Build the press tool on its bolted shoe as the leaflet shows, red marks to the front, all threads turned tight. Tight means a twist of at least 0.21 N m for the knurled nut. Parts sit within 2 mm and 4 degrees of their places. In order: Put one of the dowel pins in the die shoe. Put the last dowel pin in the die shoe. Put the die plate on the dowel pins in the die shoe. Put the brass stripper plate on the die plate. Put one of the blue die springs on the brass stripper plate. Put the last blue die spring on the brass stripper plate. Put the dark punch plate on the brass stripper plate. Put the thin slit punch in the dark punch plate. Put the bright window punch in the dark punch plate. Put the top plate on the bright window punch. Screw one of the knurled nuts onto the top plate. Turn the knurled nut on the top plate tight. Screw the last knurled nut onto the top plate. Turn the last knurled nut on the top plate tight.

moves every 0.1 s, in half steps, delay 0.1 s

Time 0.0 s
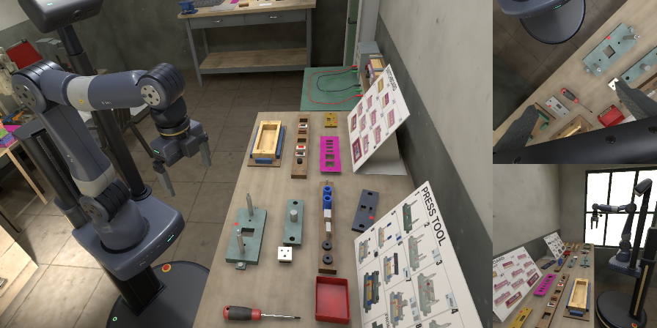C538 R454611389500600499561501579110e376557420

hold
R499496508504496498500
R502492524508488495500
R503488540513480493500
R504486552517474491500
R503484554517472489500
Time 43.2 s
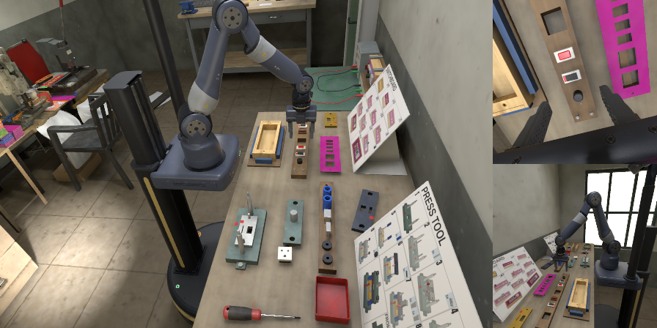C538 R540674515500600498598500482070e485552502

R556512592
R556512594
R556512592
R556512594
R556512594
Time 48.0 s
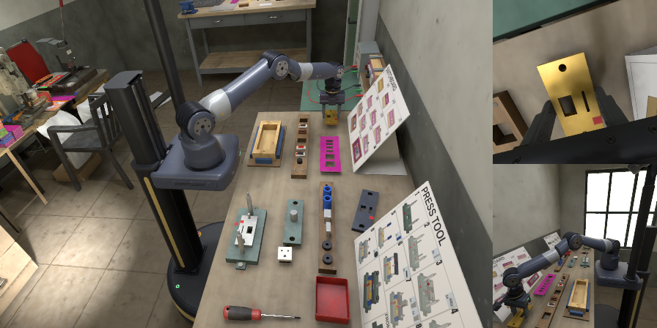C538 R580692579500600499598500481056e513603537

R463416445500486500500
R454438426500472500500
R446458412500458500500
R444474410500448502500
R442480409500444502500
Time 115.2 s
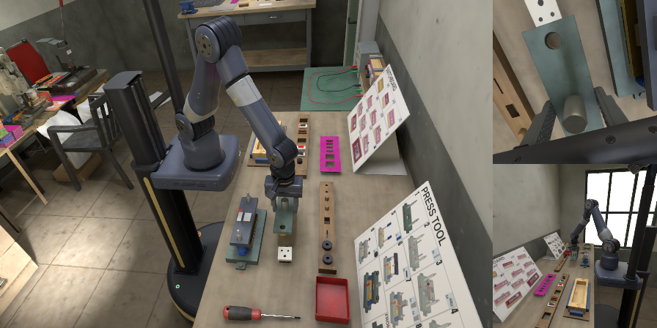C538 R507678423500600499402500518056e470550460

R412432479
R408444478
R408458478
R424482482
R449502488
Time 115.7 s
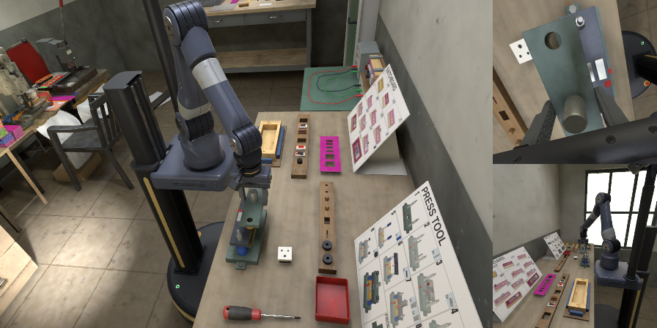C538 R483665418500600499402500518056e454544467

R475506494
hold
hold
R498492500
R498496500
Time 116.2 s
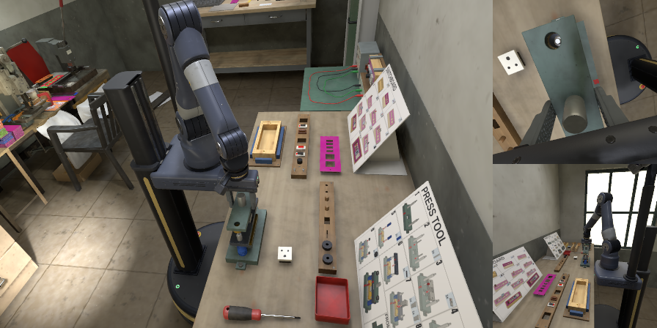C538 R478666417500600499402500518056e453544466

R500512502
R500528502500500498500
R498528502
R498520502
R498518502
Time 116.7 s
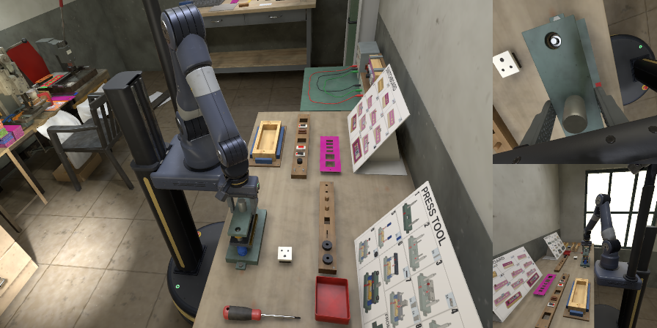C538 R478674417500600500402500518056e456546460

R500518500
R500512500
R500506502
hold
hold
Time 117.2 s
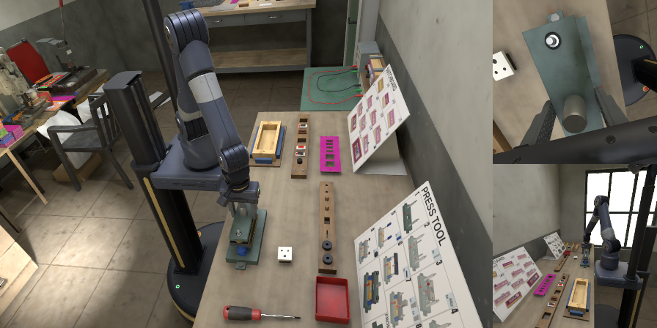C538 R478678417500600500402500518056e458548457

R500492500500500500500
hold
hold
hold
R500500500500500500510
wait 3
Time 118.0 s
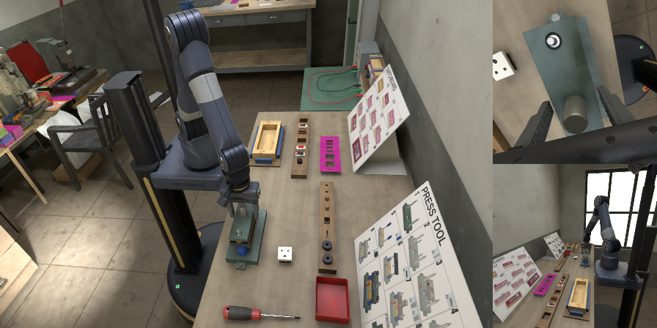C538 R478678417500600500402500518066e458548457

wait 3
R498474502
R498446502
R502420500
R508410497500500500480
R529428491
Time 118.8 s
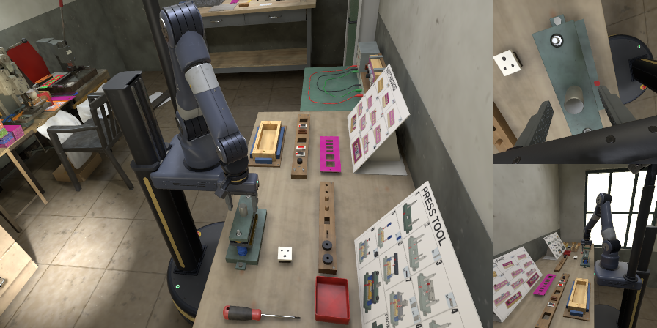C538 R479665417500600499402500518066e452543468

R555456481500500500480
R576484473
R588502470
R586526471
R584546471
